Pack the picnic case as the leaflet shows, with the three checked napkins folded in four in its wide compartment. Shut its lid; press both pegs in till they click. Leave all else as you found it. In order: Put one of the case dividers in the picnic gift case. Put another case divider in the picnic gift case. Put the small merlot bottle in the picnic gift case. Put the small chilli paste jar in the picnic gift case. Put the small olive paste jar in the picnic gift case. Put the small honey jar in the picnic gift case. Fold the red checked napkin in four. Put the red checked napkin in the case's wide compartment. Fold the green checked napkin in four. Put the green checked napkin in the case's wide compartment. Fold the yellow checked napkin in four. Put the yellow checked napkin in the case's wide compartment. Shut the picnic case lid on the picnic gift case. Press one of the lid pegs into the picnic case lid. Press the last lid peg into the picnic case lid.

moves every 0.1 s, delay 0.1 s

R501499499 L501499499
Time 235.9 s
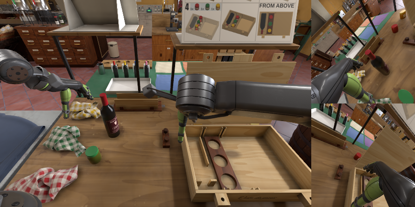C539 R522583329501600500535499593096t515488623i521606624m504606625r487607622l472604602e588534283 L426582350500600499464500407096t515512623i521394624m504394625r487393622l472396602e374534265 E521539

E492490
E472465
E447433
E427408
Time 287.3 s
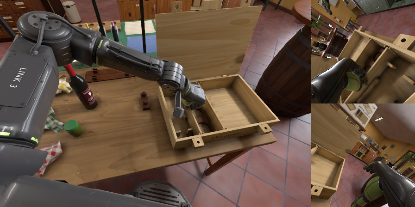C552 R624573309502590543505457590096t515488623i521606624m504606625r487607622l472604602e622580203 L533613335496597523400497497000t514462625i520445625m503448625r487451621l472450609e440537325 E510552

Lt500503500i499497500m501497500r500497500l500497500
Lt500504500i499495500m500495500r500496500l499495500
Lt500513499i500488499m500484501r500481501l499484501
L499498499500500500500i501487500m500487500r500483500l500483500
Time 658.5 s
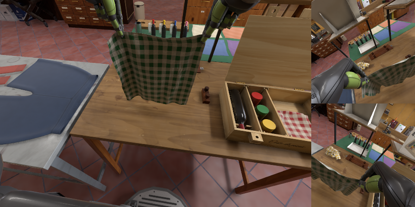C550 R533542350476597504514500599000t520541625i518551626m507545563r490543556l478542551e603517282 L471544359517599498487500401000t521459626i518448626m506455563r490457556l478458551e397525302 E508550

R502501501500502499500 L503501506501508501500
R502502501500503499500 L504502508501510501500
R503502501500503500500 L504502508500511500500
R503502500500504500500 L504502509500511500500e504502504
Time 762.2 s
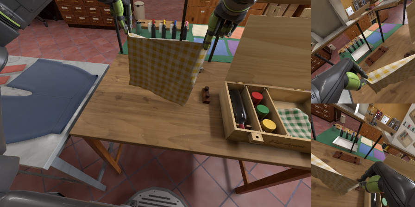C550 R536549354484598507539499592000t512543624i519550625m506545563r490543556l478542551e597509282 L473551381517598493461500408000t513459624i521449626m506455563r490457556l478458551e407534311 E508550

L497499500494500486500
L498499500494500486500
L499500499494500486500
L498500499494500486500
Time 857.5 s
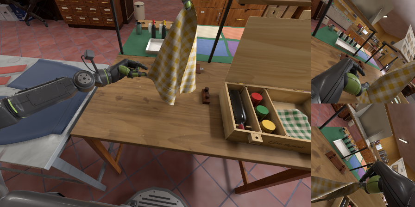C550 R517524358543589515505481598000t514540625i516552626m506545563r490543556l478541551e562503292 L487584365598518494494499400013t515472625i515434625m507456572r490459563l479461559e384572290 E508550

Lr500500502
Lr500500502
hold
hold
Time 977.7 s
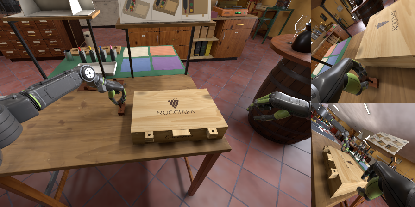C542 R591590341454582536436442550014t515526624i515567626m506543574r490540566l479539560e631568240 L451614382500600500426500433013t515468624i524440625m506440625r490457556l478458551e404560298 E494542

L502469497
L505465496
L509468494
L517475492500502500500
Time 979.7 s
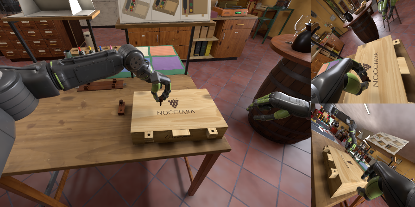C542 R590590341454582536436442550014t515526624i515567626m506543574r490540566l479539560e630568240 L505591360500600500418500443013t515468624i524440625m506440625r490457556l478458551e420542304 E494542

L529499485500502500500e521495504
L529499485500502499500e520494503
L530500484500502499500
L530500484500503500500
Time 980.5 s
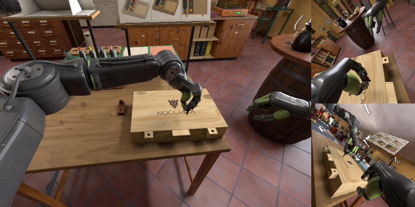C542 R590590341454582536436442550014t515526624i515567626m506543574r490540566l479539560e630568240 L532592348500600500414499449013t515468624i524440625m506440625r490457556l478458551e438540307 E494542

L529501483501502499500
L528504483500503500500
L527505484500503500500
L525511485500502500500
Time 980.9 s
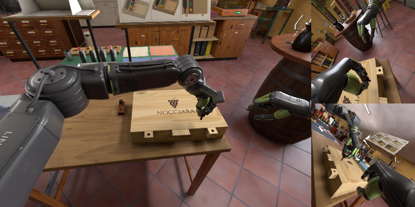C542 R590590341454582536436442550014t515526624i515567626m506543574r490540566l479539560e630568240 L545593341500600500412500452013t515468624i524440625m506440625r490457556l478458551e448542308 E494542

L522516486500502500500e522518499
L516514489e516518499
L509509493500501499500
L503504497
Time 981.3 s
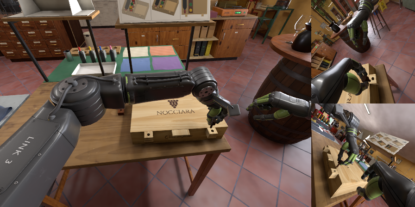C542 R590590341454582536436442550014t515526624i515567626m506543574r490540566l479539560e630568240 L554599336500600500411500454013t515468624i524440625m506440625r490457556l478458551e457548307 E494542

hold
hold
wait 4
L499499498501500500500
L500500498
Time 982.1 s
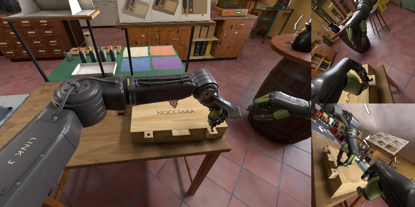C542 R590590341454582536436442550014t515526624i515567626m506543574r490540566l479539560e630568240 L554600336500600500411500455013t515468624i524440625m506440625r490457556l478458551e457549307 E494542

L501501498501500501500
L502502498
L503502498501500501500
L503502497502500501500t501480493i498509497m500513493
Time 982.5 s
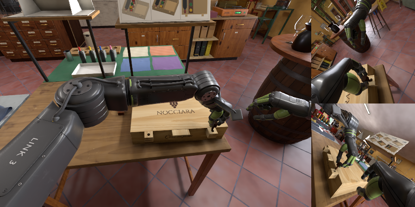C542 R590590341454582536436442550014t515526624i515567626m506543574r490540566l479539560e630568240 L555601335499600501411500455013t515468624i524440625m506440625r490457556l478458551e459549307 E494542

hold
L500500498501500501500
hold
L499499499500500500500
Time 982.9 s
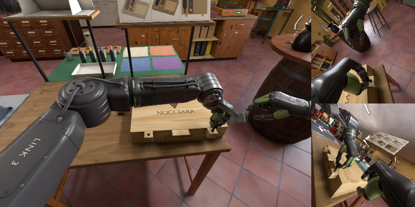C542 R590590341454582536436442550014t515526624i515567626m506543574r490540566l479539560e630568240 L556602335497600503411499455013t515468624i523439625m507440625r490457556l478458551e460548307 E494542

hold
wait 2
L499500499
L499501499e503508500
L499502499e502511500
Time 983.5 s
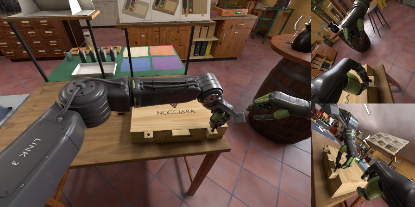C542 R590590341454582536436442550014t515526624i515567626m506543574r490540566l479539560e630568240 L556602335498600503411499455013t515468624i523439625m507440625r490457556l478458551e460549307 E494542

L499502499e503510500
L499502499
L499501498
L499501498
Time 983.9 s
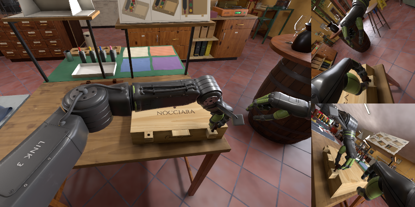C542 R590590341454582536436442550014t515526624i515567626m506543574r490540566l479539560e630568240 L556604335498600503411499455013t515468624i523439625m507440625r490457556l478458551e460553307 E494542

L499502499
L499502499
L499502499
L499501499
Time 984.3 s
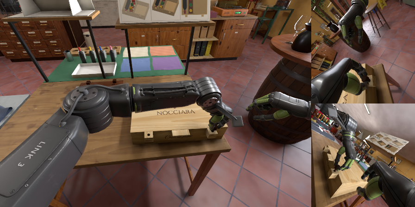C542 R590590341454582536436442550014t515526624i515567626m506543574r490540566l479539560e630568240 L556605335498600503411499455013t515468624i523439625m507440625r490457556l478458551e460554307 E494542

L499501499
L499502499
L499502499
L499502498
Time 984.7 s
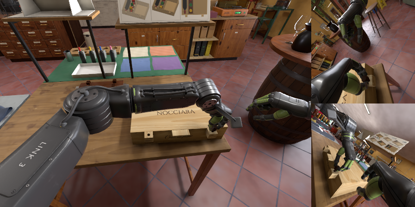C542 R590590341454582536436442550014t515526624i515567626m506543574r490540566l479539560e630568240 L556606335498600503411499455013t515468624i523439625m507440625r490457556l478458551e460554307 E494542

L499503498t502477492i498510497m498515493
L499503499t502474490i498512496m498516491
L499498499t502472488i498513495m499517490
hold
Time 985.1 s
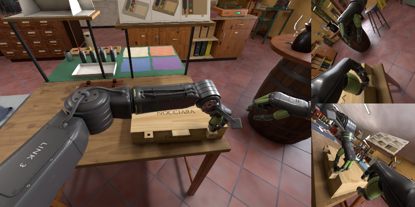C542 R590590342454582536436442550014t515526624i515567626m506543574r490540566l479539560e630568241 L556607335498600503411499455013t515468624i523440625m505441625r490457556l478458551e460555307 E494542

hold
Lm498517491
hold
L499498498
L499499498
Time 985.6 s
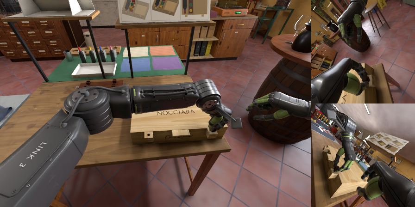C542 R590590341454582536436442550014t515526624i515567626m506543574r490540566l479539560e630568240 L556607335498600503411499455013t516468624i524440625m508440625r490457556l478458551e460554307 E494542

L499502498
L499505498
L498507499
L498507499
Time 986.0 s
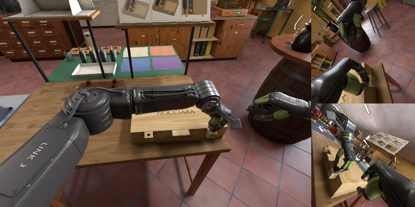C542 R590590341454582536436442550014t515526624i515567626m506543574r490540566l479539560e630568240 L556608335498600503411500455013t515468624i524440625m508440625r490457556l478458551e460555307 E494542

L498506499
L498507499
L498508498
L498508499t504471489
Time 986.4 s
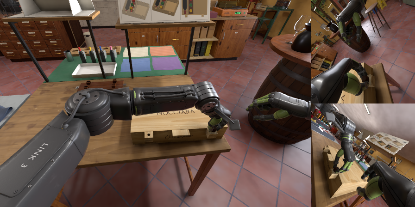C542 R590590342454582536436442550014t515526624i515567626m506543574r490540566l479539560e630568241 L556609335498600503411500455013t515468624i524440625m508440625r490457556l478458551e460556307 E494542

L498508499
L498509499
hold
L498507499
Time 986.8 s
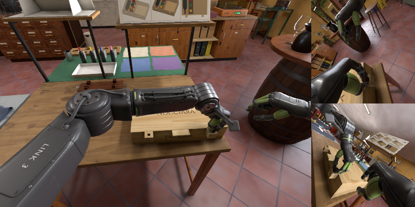C542 R590590342454582536436442550014t515526624i515567626m506543574r490540566l479539560e630568241 L556610335498600503411500455013t515468624i524440624m508440625r490457556l478458551e460556307 E494542

L498507499
L498508499
L498509499
hold
L498509499
Lt504469487m498514494
L498510499
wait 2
L499504500
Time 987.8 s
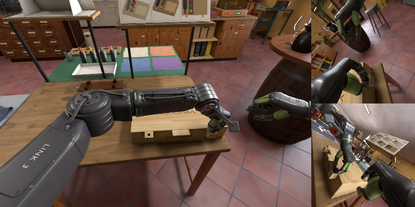C542 R590590342454582536436442550014t515526624i515567626m506543574r490540566l479539560e630568241 L557610336499600503411500455013t514468624i523440624m507440625r490457556l478458551e461557307 E494542

L498507500
hold
hold
L498506499
L498505499
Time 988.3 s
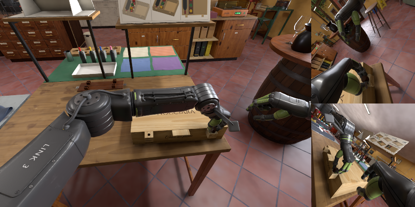C542 R590590342454582536436442550014t515526624i515567626m506543574r490540566l479539560e630568241 L557610336498600503411500455013t514468624i523440624m507440625r490457556l478458551e461557307 E494542

L498504500
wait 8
L498503499
L498502499
L498501500
L498500499m498515492
L498499499
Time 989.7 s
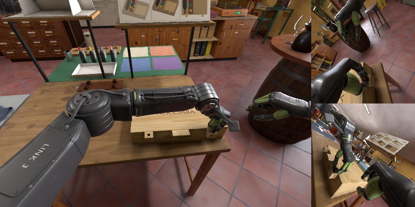C542 R590590342454582536436442550014t515526624i515567626m506543574r490540566l479539560e630568240 L556610335498600503411499455013t514468624i524440624m507440625r490457556l478458551e460557307 E494542

hold
L498498500
L498497500
L498496500t504474490i498512496m500514494
Lt504473488i498513495m500514493
L499496499t503471488i498514495m499515493
L499496499
hold
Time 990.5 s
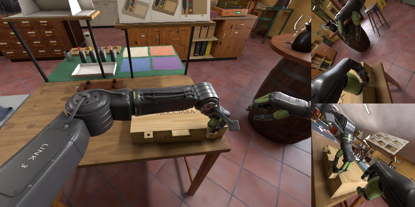C542 R590590341454582536436442550014t515526624i515567626m506543574r490540566l479539560e630568240 L556609335498600502411499455012t515467624i524439625m506440625r490457556l478458551e460556307 E494542

hold
Li496515494
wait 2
L499497499
L499498499
L499499499
hold
L499500499t502472488i497516494
hold
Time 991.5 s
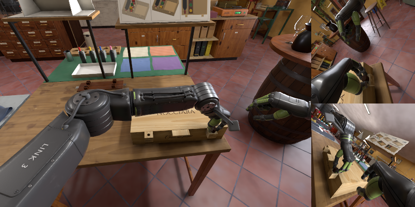C542 R590590341454582536436442550014t515526624i515567626m506543574r490540566l479539560e630568240 L556609335498600503411499455011t515467624i523439625m504442625r490457556l478458551e460557307 E494542

hold
Lt500485495i499508497m501507497
Lt501500500i501500500m500501500
Lt500502500i500498500m500498500
Lt500504500i500496500m499496500
Lt500510500i500490500m500488500r500501502l500501501
Lt500511500i500488500m501486500r500502506l501502505
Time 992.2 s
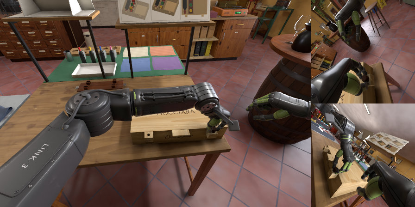C542 R590590342454582536436442550014t515526624i515567626m506543574r490540566l479539560e630568240 L556610335498600503411499455019t515471624i524435625m503439625r490457556l478458551e460557307 E494542

Lt500507500i500494500m502491500r500501504l500501503
Lr500503504l501501505
Lm501500500r500501505l501501504
hold
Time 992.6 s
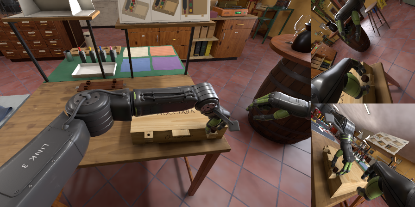C542 R590590341454582536436442550014t515526624i515567626m506543574r490540566l479539560e630568240 L556610335498600503411499455037t515479624i524427625m505428625r490460561l478460556e460557307 E494542

Lm501500500r500499503l500501502
Ll500500501
Lr500500501l500500501
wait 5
L499492499
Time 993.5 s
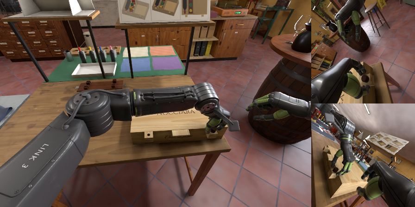C542 R590590341454582536436442550014t515526624i515567626m506543574r490540566l479539560e630568240 L556610335498600503411499455037t515479624i524427625m506428625r490460566l479461559e460557307 E494542

L498484499
L496477500
L493474501500499500500
L484476506499497499500
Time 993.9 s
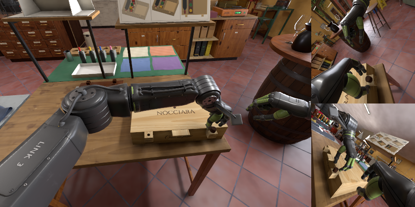C542 R590590341454582536436442550014t515526624i515567626m506543574r490540566l479539560e630568240 L555603336498600503411499454037t515479624i524427625m506428625r490460566l479461559e459554307 E494542

L475481512499495499500e481489503
L470486516499494499500e478492503
L469490516499495499500e476496502
L469493516499495499500e476498501
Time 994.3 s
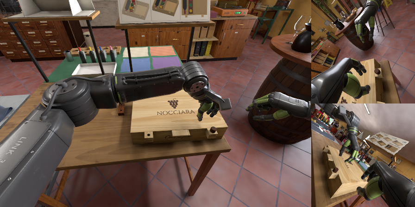C542 R590590341454582536436442550014t515526624i515567626m506543574r490540566l479539560e630568240 L545596341499600501415500448037t515479624i524427625m506428625r490460566l479461559e451550308 E494542

L469494516499495499500
L468496516499495500500
L468497516500494500500
L468499516500494500500
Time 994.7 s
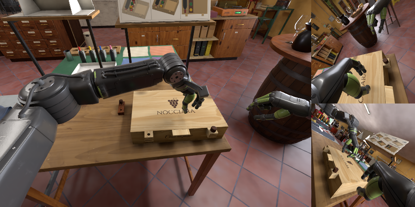C542 R590589341454582536436442550014t515526624i515567626m506543574r490540566l479539560e630568240 L531593349500600500419500442037t515479624i524427625m506428625r490460566l479461559e440548309 E494542

L468500516500494500500
L468500516500493500500
L468499515500493500500e481497497
L469499515500494500500
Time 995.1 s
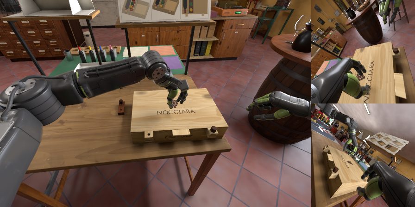C542 R590590341454582536436442550014t515526624i515567626m506543574r490540566l479539560e630568240 L518593356500600500425500434037t515479624i524427625m506428625r490460566l479461559e431549308 E494542

L468499516500494500500
L468500516500494500500
L468499516500493500500
L468499515500493500500
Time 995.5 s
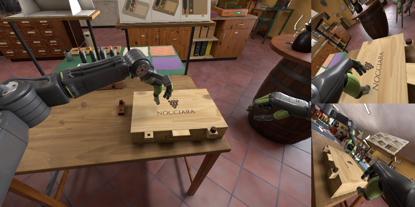C542 R590590341454582536436442550014t515526624i515567626m506543574r490540566l479539560e630568240 L504594364500600500432500427037t515479624i524427625m506428625r490460566l479461559e422550306 E494542

L468499515500494500500
L468500516500494500500
L468500516500494500500e489499496
L468499516500493500500e490496496
